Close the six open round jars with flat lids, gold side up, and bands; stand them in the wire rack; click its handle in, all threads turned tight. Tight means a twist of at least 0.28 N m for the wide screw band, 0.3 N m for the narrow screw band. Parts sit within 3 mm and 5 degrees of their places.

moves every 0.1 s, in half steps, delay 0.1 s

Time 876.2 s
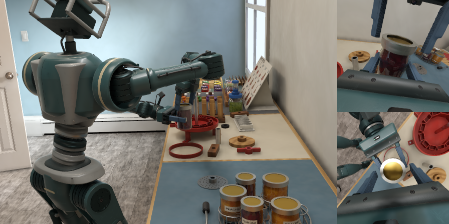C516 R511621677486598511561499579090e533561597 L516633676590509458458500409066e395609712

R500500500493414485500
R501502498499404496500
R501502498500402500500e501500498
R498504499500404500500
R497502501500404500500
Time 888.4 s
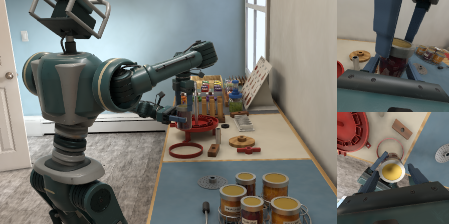C516 R511623677500600500550500414080e529554605 L516633677591510459459500409065e395609712

L499498497501502498500
R500498500503496499500
R500498500502478501500
R501500498500456500500
R501500498500428500500
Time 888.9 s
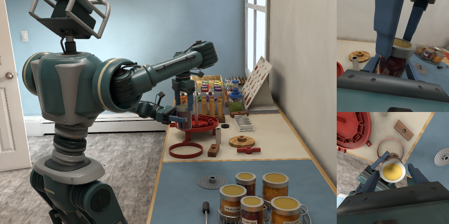C516 R511623676500600500559500419080e529554605 L516633676590509458458500409065e395609712

R500500500500408500500
R500500500500416500500
R500500500500438500479
R500498500500466500500
hold
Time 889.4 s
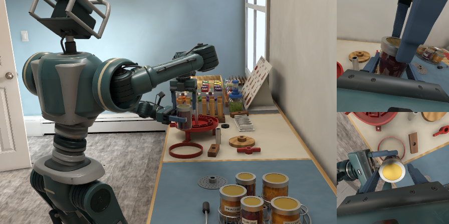C516 R512623676500600500596500472074e530556605 L516633676590509458458500409065e395609712

L500498500
hold
hold
R501500498501504498500
R501500498501518498490
R501500498500536500500
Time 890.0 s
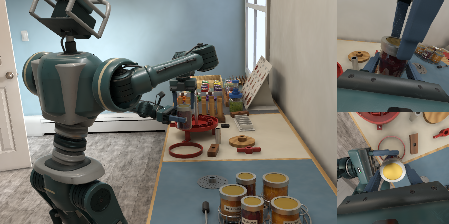C516 R511623676500600500596500473065e530557604 L516633676590509457457500410065e396609712

R501500498500560500500e497488501
R501500498500578500500
R500500500499574497500
R502500501498562499500
R502500501500548500500
